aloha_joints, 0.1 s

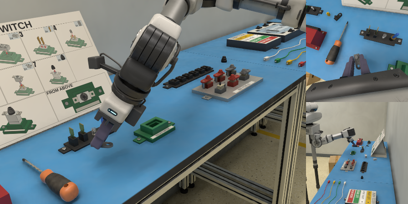R joints -12 105 -99 108 -113 78 95, 551 498 63, 47 28 -84, 49 -87 -1, 17. Torso joints 556. Base. Camera 76 815 379, 65 -65 -40, -72 -69 -6
[-0.207, 1.830, -1.727, 1.880, -1.964, 1.353, 1.667, 0.16, 0.556, 0.000, 0.000, 0.000]

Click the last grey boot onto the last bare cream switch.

[-0.095, 1.856, -1.684, 1.990, -1.949, 1.313, 1.591, 0.14, 0.556, 0.000, 0.000, 0.000]
